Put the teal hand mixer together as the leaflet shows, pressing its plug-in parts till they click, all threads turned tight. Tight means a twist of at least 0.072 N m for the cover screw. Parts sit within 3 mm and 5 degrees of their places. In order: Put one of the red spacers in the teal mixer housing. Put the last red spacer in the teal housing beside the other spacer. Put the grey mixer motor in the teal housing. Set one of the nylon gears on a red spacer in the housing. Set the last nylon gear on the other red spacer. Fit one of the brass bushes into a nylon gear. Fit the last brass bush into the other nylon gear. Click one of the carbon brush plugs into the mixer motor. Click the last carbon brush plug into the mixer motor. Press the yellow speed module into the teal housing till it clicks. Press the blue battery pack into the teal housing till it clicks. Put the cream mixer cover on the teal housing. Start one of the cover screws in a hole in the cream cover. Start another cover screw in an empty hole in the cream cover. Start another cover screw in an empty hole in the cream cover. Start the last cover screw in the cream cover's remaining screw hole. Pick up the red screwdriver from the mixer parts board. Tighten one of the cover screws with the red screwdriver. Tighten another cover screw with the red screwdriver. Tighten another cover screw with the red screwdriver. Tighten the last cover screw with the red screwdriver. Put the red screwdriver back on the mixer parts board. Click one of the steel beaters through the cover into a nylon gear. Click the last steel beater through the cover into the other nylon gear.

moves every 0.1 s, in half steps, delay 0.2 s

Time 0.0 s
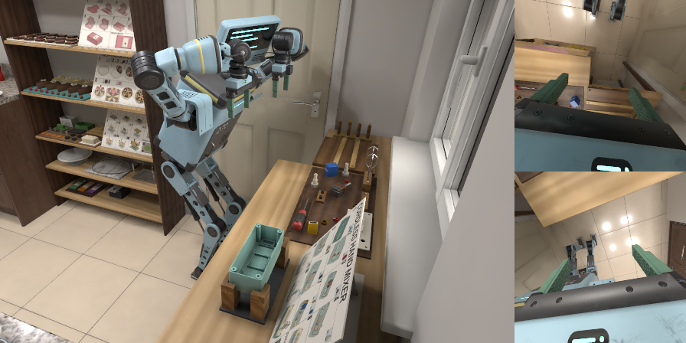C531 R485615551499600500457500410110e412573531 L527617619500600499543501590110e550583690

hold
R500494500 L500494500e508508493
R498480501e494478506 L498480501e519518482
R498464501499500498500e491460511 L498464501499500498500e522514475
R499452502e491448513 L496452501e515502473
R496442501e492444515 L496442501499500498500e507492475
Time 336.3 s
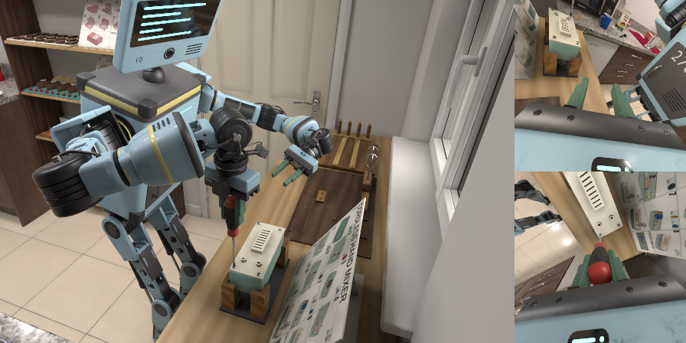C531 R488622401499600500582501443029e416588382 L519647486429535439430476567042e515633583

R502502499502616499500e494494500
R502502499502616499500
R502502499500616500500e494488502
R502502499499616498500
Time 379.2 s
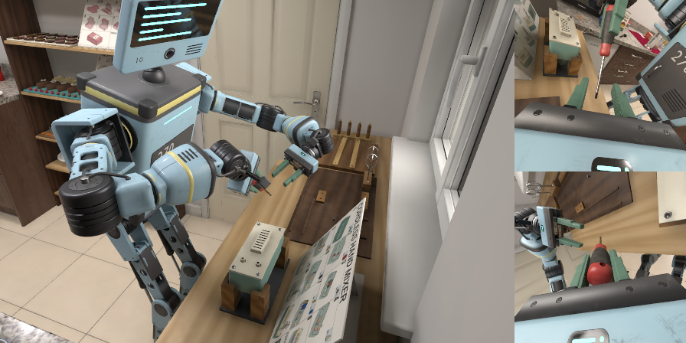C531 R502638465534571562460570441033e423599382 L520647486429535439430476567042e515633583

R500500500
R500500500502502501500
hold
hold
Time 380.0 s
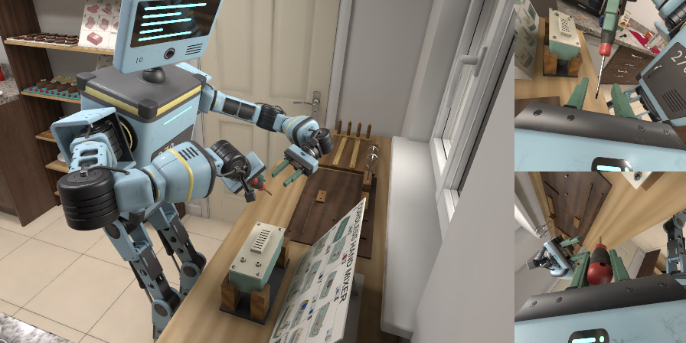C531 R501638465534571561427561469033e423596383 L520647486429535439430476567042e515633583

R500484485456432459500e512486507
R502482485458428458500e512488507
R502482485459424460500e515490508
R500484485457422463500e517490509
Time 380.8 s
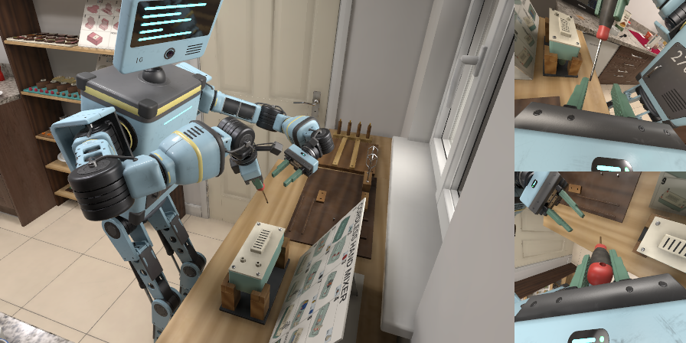C531 R502632459524586545532537413033e428592386 L520647486429535439430476567042e515633583

R499484484465414475500
R502482485468412476500e519486513
R502482485468412478500e519482515
R501482483469412480500e519488513
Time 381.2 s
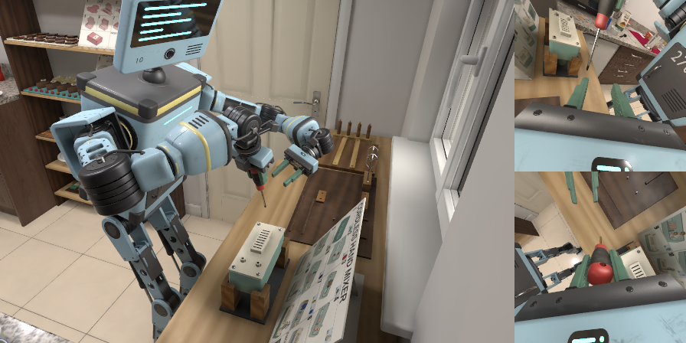C531 R502628455518592535584504446033e433591388 L519647486429535439430476567042e515633583

R499484484472410483500e521492514
R500482481473408487500e519490515
R500480481474406489500e519492515
R499484484477406492500e519492515
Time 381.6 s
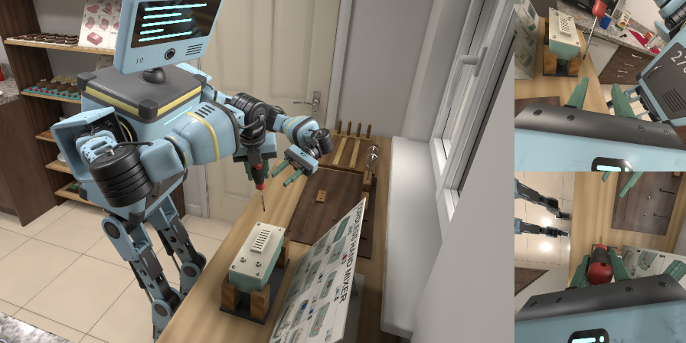C531 R502624451511596524598486511033e437588391 L519647486429535439430475567042e515633583

R499486484477406494500e519492515
R501482483480408496500e520490517
R500482481481410500500e517492516
R500486481484414503500e515490514
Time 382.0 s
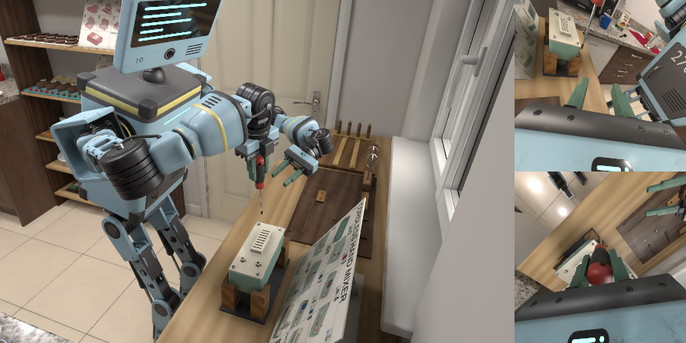C531 R502620447505599512565488575033e441586394 L519647486429535439430476567042e515633583

R502494485489432504500e505482511
R501498491492454502500e500478508
R499496496496476501500e499488504
R499502498
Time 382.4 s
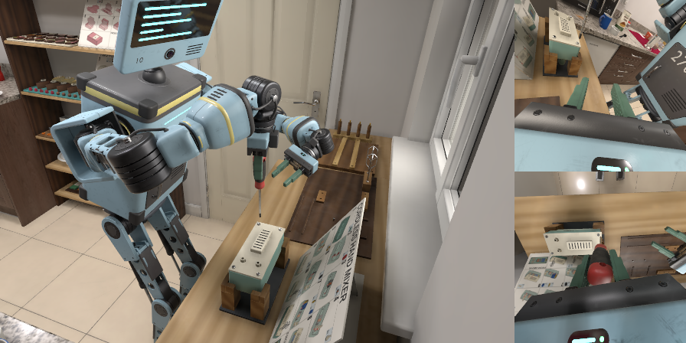C531 R502618443499600502510498600033e444584397 L520647486429535439430475567042e515633583

hold
R500502500500500500500
hold
R498512501
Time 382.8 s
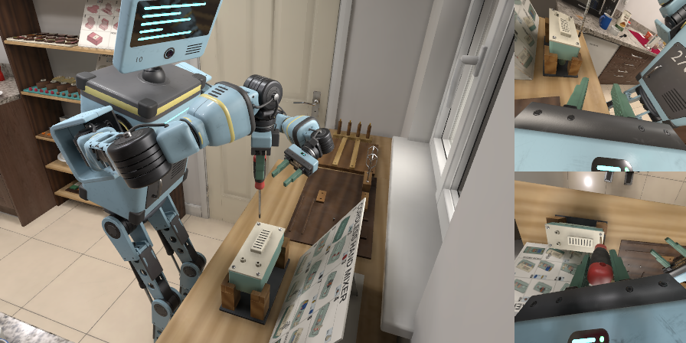C531 R503617443498600500499500600033e444582398 L520647486429535439430476567042e515632583

R498524501
R500526500
R500520500
hold
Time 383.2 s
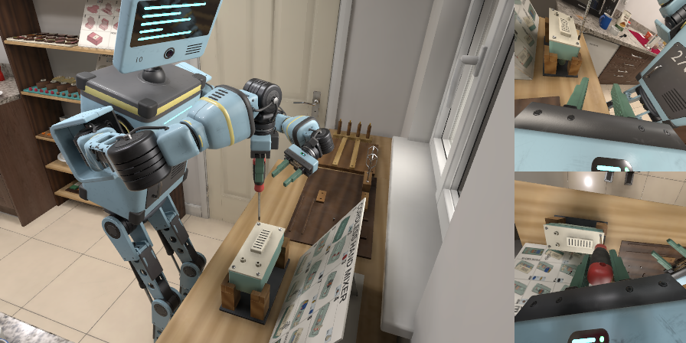C531 R502620443498600500499500600033e444584397 L519647486429535439430476567042e515632583

hold
R502504499
hold
R500504500500508500500
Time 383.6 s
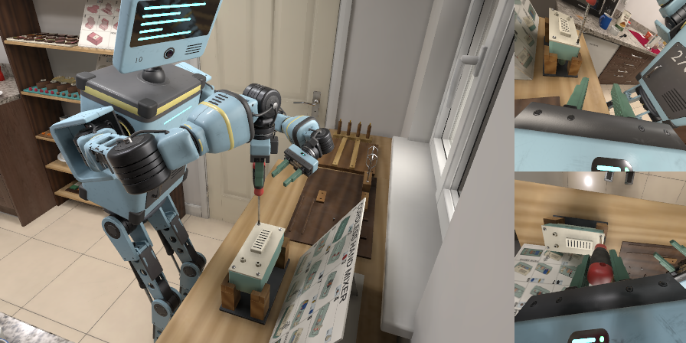C531 R502622443499600500499500600033e444585397 L519647486429535439430476567042e515632583

R501504502500548500500
R501504502500584500500e494486500
R501504502500564500500
hold
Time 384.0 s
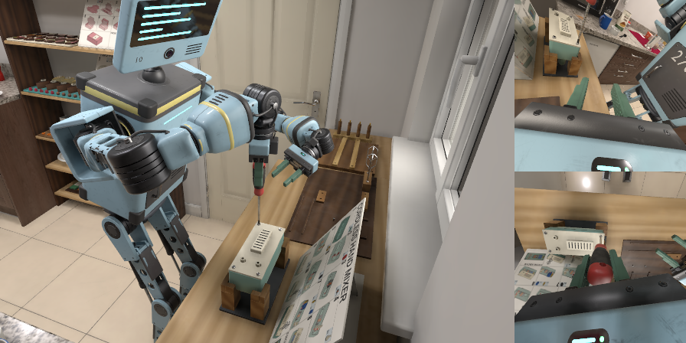C531 R502622443498600500514500599033e444585397 L519647486429535439430476567042e515632583

R500504500
hold
R500504500501508502500
R500504500501548502500
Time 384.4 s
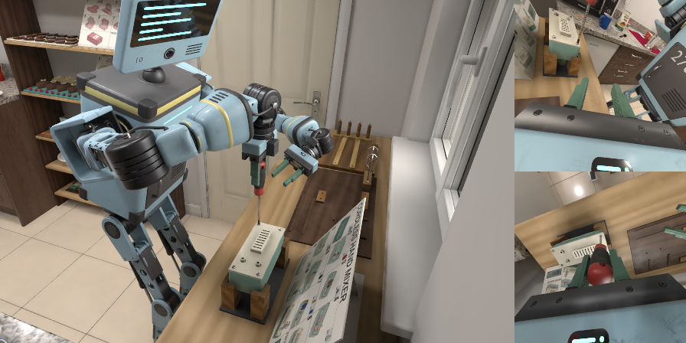C531 R502622443498600500541501591033e443583397 L519647486429535439430476567042e515633583

R501504502501584502500
R501504502500564500500
R500504500500524500500
R500502500
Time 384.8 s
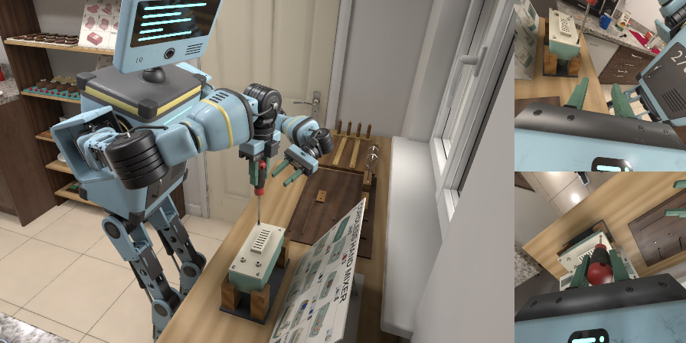C531 R502622443498600501568501573033e443582397 L519647486429535439430476567042e515633583

hold
R500502500500508500500e498494501
R501502502501548502500e496490501
R501502502501584502500
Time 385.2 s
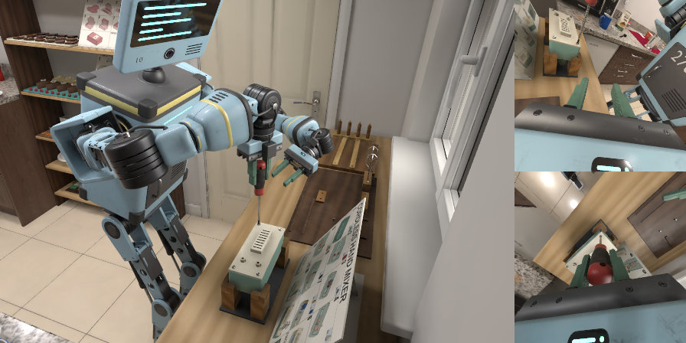C531 R502622443499600501576501565033e443582397 L519647486429535439430476567042e515633583

R501502502501564502500
hold
R500502500
hold
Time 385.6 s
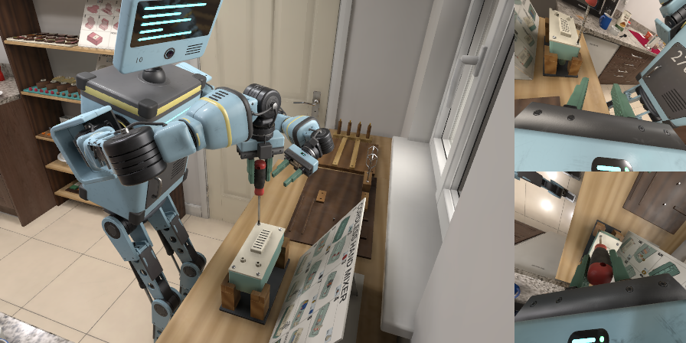C531 R502622444499600501596501529033e442580397 L520647486429535439430476567042e515633583

R500502500502508499500
R500502500502540499500e496490501
R502502501502566501500
R502502501501550502500
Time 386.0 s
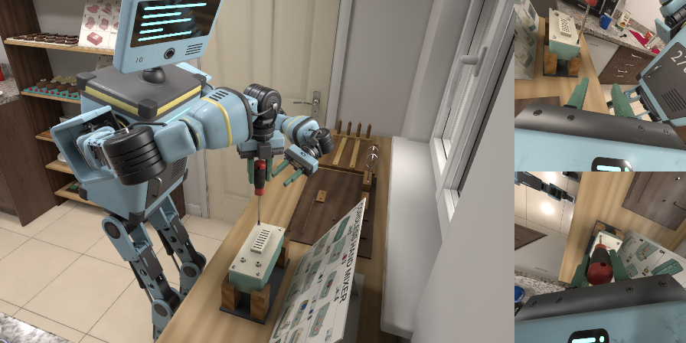C531 R502622443499600501597500525033e442580397 L520647486429535439430476567042e515633583

R501502502500520500500
hold
hold
R500500500502490501500
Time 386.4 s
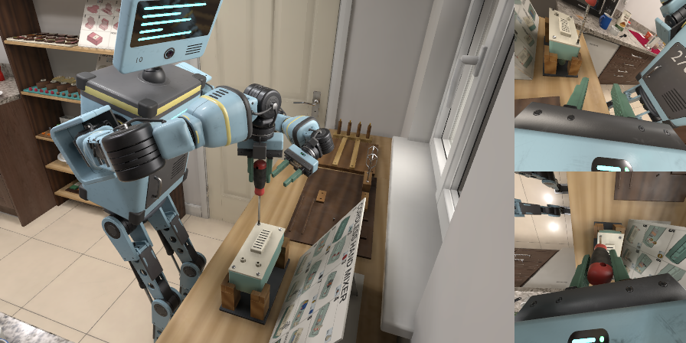C531 R503622444500600501600500493033e441579398 L520647486429535439430476567042e515633583

R500498500502480501500
R500488500502484499500
R499478502
R498474507503496497500
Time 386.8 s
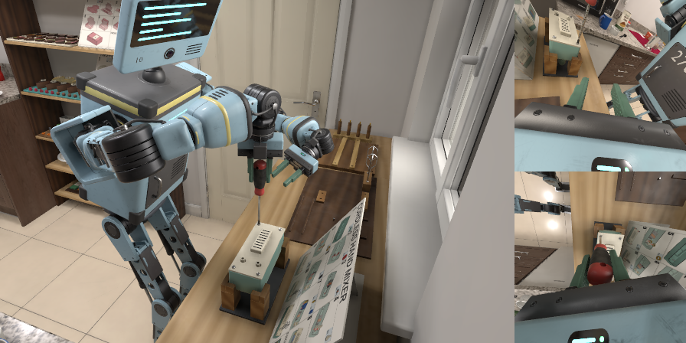C531 R503622443499600501600501500033e441579397 L520647486429535439430476567042e515633583

R500480513508490493500e491492497
R499502530521478485500
R498526547530466476500
R497546559539456465500
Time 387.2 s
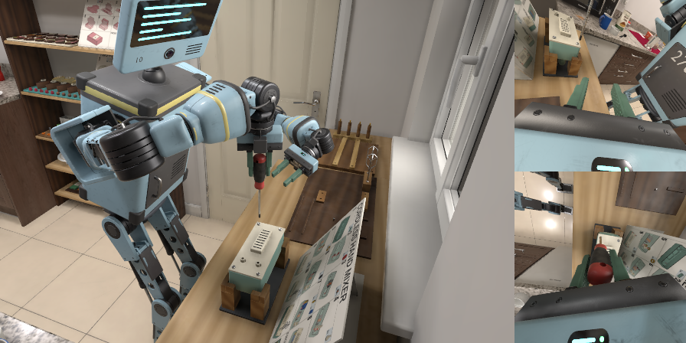C531 R502618445501600504600499505033e440578397 L519647486429535439430476567042e515632583

R497558566545450455500
R497564559541450450500e448588453
R498560547537456449500e447582462
R499548532528468456500
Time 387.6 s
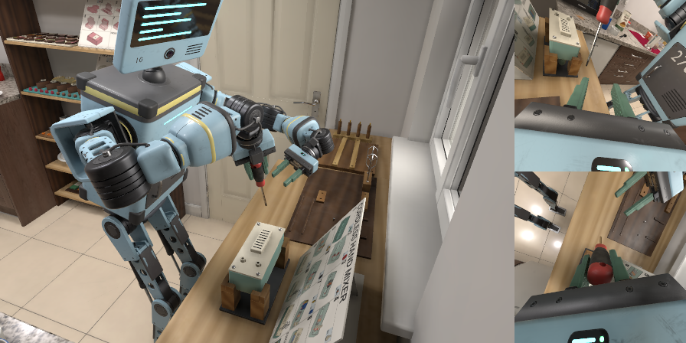C531 R502627457519592535590469532033e434591388 L520647486429535439430476567042e515633583

R501534516517480468500
R500518506509490483500
hold
hold
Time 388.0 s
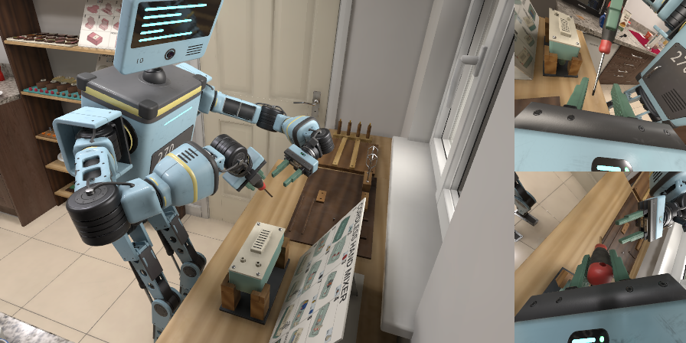C531 R501637465533573560565436542033e424605382 L519647486429535439430476567042e515633583

hold
L482496481
L466490462
L459488456
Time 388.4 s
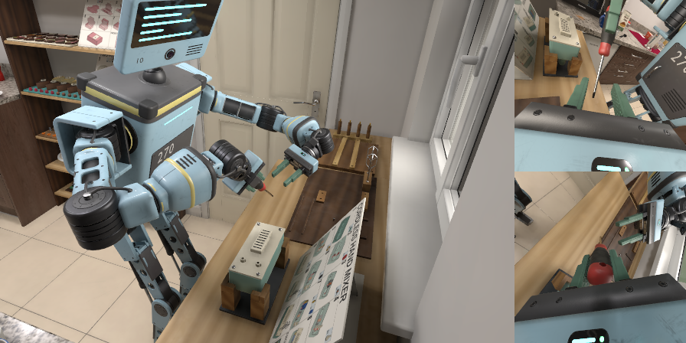C531 R501638465534571562563434541033e423607382 L520647486429535439430476567042e515633583

L462490459
L468492464
L472490469
L473492473
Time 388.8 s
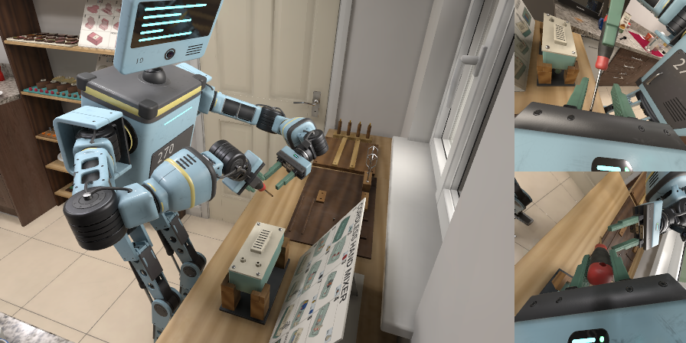C531 R501638465534571562563434541033e423607382 L512645477429535439430476567042e515633579

R500500500 L475494474
L480494475
L483494480
L489498491
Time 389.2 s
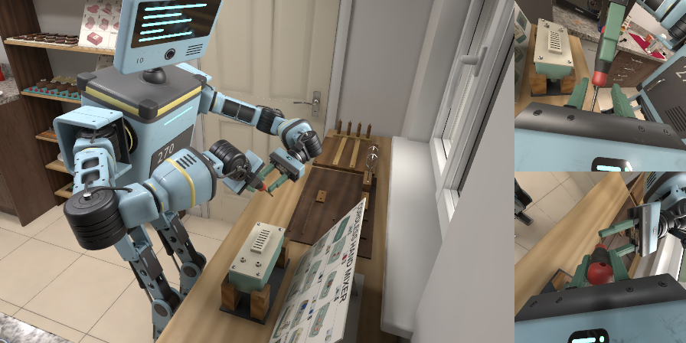C531 R501638465534571562563434541033e423607382 L506643471429535439430476567042e515633575

hold
L500500500
L500500500500500500460
L500500500500500500460
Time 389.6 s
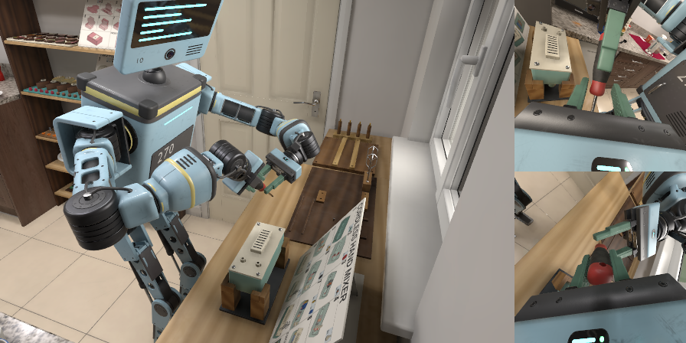C531 R501638465534571562563434541033e424607382 L503642468429535439430476567042e515633573

L500500500500500500460
hold
hold
hold
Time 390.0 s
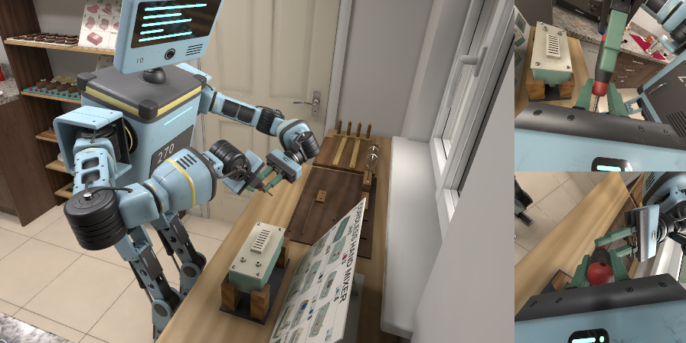C531 R501638465534571562563434541033e424607382 L504642468430535439430476567026e515633573

R501500498498502499517
hold
R501502498500500500500
hold
R494486487
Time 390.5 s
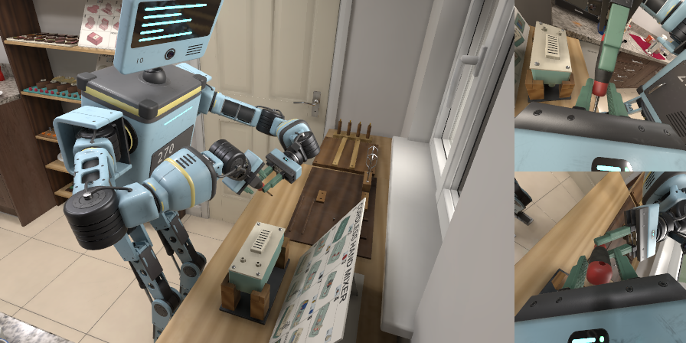C531 R501638465534571561563434541050e424607382 L503642468429535439430476567026e515633573

R481460466
R473446454
R473446454
R478454461
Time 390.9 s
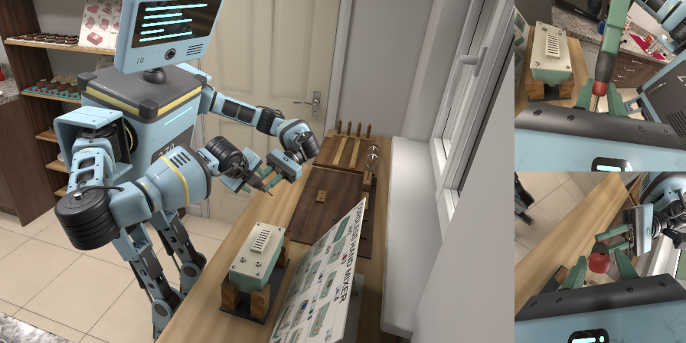C531 R499633460534571562563434541050e420606381 L504642468429535439430476567026e515633573

R482464470
R488474474500508508500e482484497 L510508505503498497500
R495484476503522522500e494478500 L523522514508494491500
R497490476505536536489 L541538525514490483500
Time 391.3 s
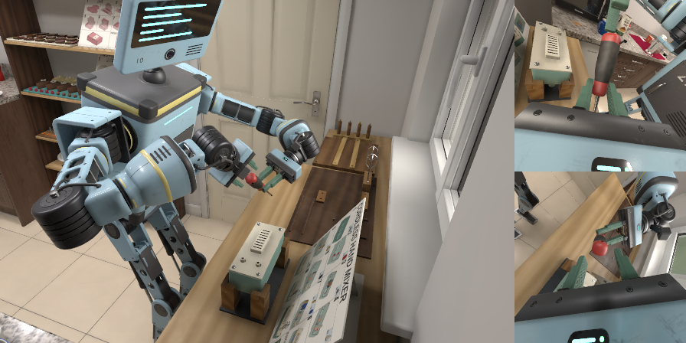C531 R494624452534571561564435541050e413603379 L504643468429536439430476567026e515633573

R498494471506548546500 L559558534522486475500
R498490467505556551500 L571570541526484469500
R498490465503560549500 L575576546527484467500
R497490463502562547500e511468507 L577576547529482466500
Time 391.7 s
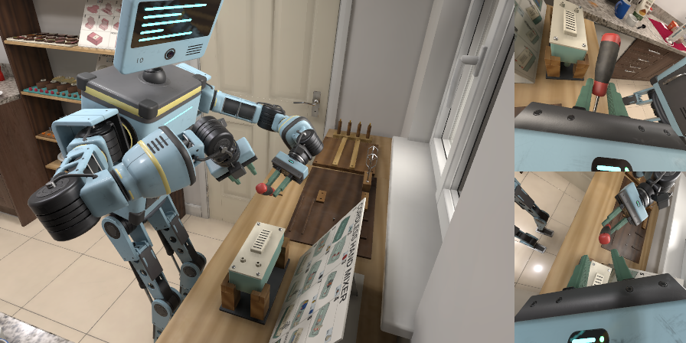C531 R494621446530579554588456516039e412599379 L514652474441553439421479557026e516630578

R495490464501564546500 L577576547529482466500
R495490464498566542500 L575576548529482466500e504476513
R498492465498566540500 L570574545528484468500e502480508
R498490465497568537500 L560562538523486472500
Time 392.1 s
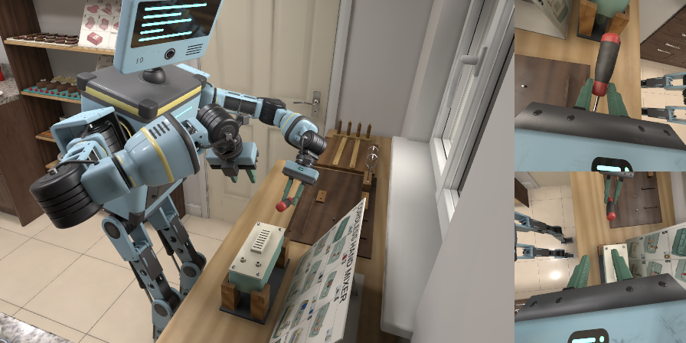C531 R493619438523588542595490470039e414593380 L530670485465578447410489542026e517625583

R497492463494568535500 L542550527517490480500
R497490463493570533500 L523530514510494486500
R497490463492572530500e510468512 L510512505
R495490462492572528500
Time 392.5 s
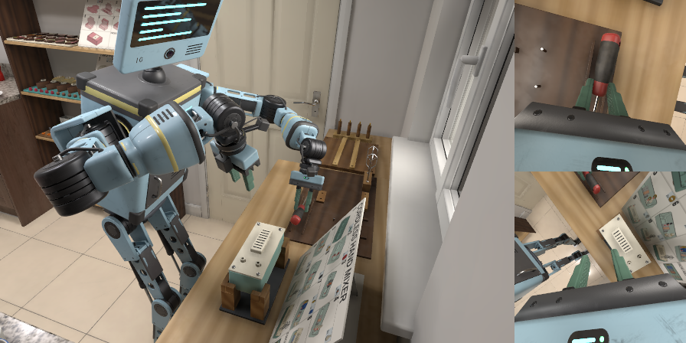C531 R492617430515595528567511427039e417587382 L542682492485589458406499533026e518623584

R495490464489572524500
R497494463486574523500
R497494463485574519500
R496496466486568515500e505476509
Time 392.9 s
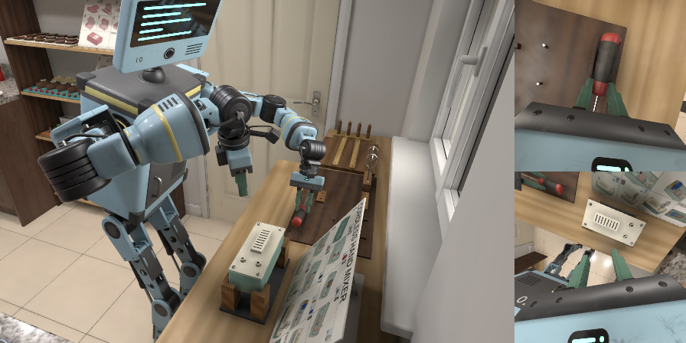C531 R492615422508599513516512402039e419581384 L542683492487590459405501532026e517623584

R496500474488554510500
R497502484492536507500
R500502492
hold
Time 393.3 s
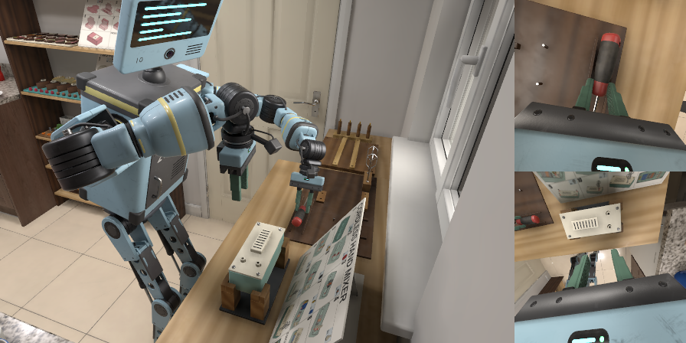C531 R491614415501600501470502405039e420577387 L542683492486590459405501532026e518623584

hold
hold
L500508500
L500518500
L500522500
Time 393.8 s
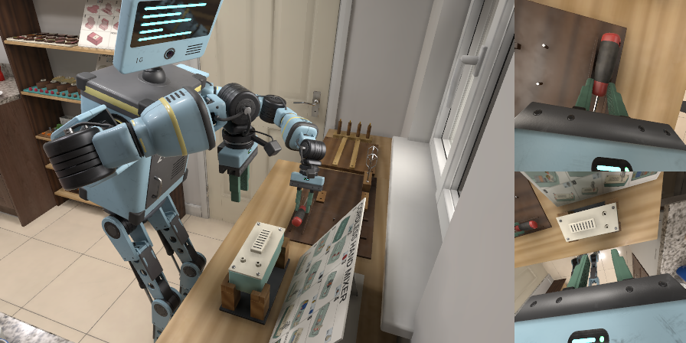C531 R491614415500600500467500406039e421577387 L542683492486590459405501532026e518623584

L500518500
L498510501
hold
hold
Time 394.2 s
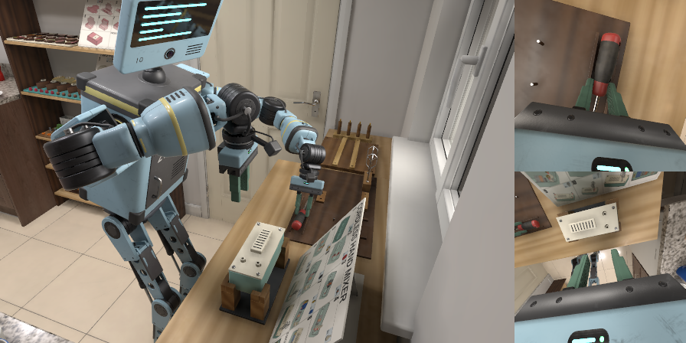C531 R491614415500600500467500406039e421577387 L542687492486590459405501532026e517625584

L498502499500500500516
L499498498
L498484501
L499466502
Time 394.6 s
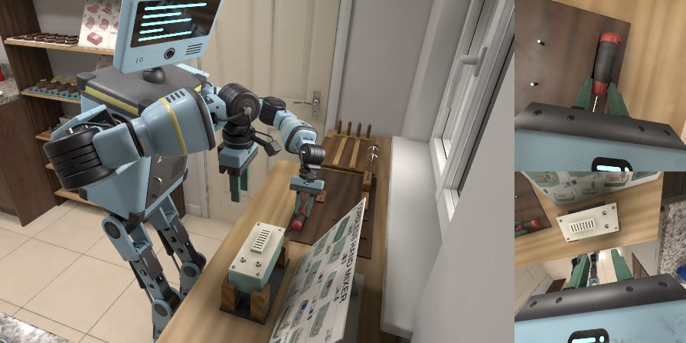C531 R491615415500600500467500406039e421577387 L543687492487590459405501532028e517625584

L502458514502500499500
L506462534504502501504
L513464563506506498500
L519466590508508498500
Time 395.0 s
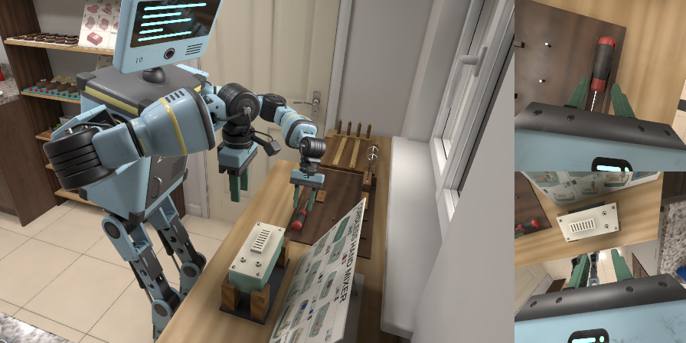C531 R491614415500600500467501406039e421577387 L543680494487591460405501533046e518622585

L520466607508508498500
L520466613510510497500
L522466614510510497500e482470572
L522468614510510497500e479470567
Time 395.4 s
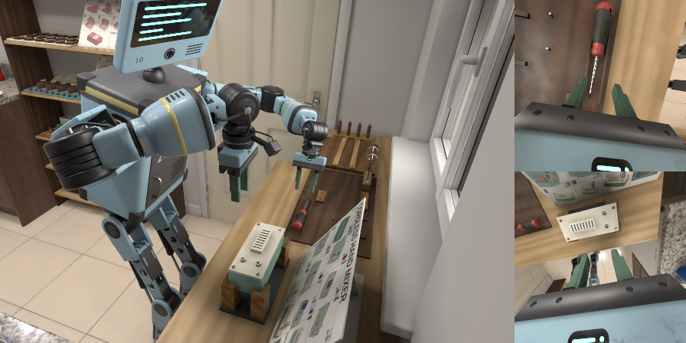C531 R491614415500600500467501406039e421577387 L546674511487592464407501537046e516617598

L522470614510510497500e476476564
L522470614510510497500e474478560
L522472614511508496500
R500500500 L522470613509508495500
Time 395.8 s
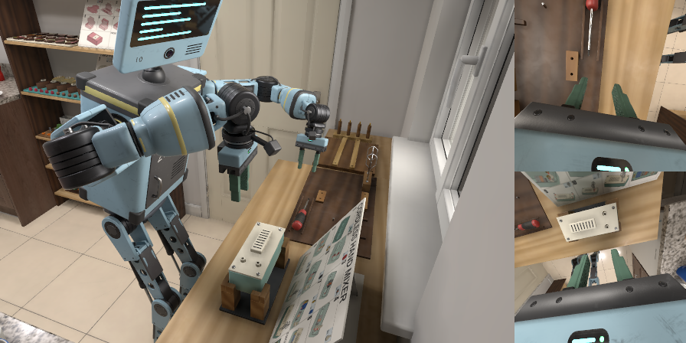C531 R491614415500600500467501406039e421577387 L551665540487595473411501545046e511611614

L522468614509510495500
L522472614509510495500
L524472614509508495500
L525472616511508495500
